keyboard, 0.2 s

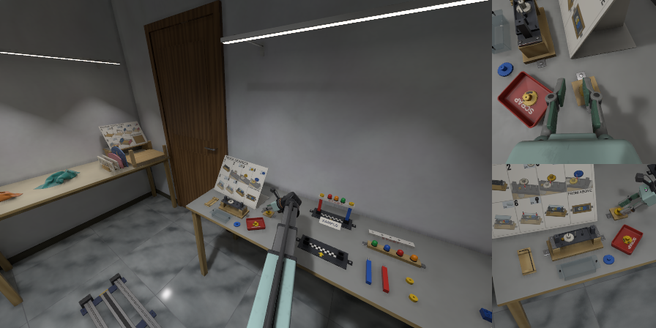R 136 700 900, -51 65 56, 74 0 67, 30. Camera 771, 0 40 92, 100 0 0

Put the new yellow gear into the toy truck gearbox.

> d10 f1 w11 e1
